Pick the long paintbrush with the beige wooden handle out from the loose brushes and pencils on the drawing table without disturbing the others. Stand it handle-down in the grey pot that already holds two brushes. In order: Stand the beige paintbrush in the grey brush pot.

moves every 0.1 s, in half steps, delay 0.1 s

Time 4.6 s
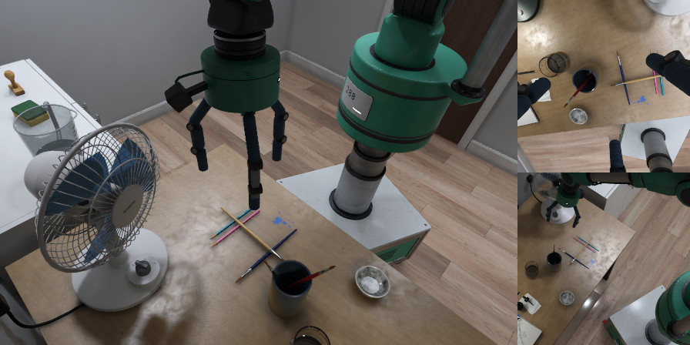C545 R502593345507599487404510527128e566456441

hold
R502504504499500502500
R504512511495500506494
R508530525488500511500
R517552540485500516471
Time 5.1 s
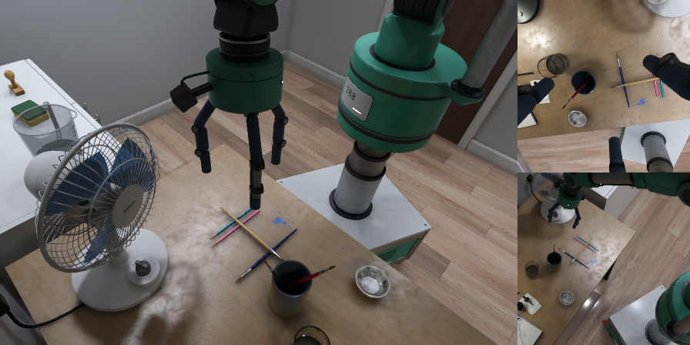C545 R503596347504599484404508526122e567455442

R521574551485500519500
R522586555488500518460
R522592555491500514466
R524596553497500510460
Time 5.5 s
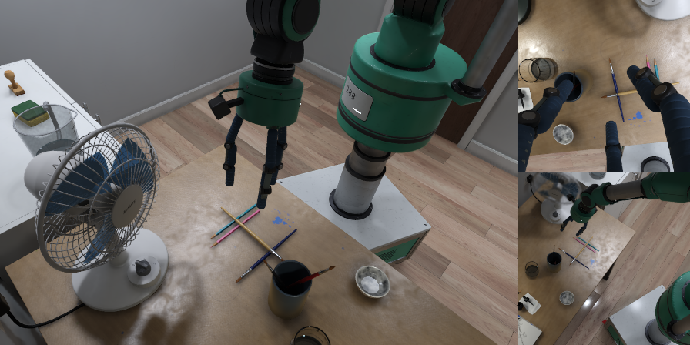C545 R507612358492596474403499526068e572453448

R522600549501500508478
R519600544505498507492
R517602540507498504500
R513604534509500502500
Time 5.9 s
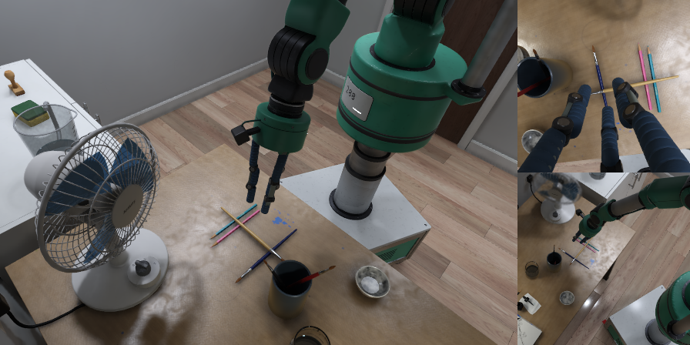C545 R512634368487596475403493525033e569458445

R510598526510500500500
R504582517510498500500
R502562510507498501500
R499540504506500499500
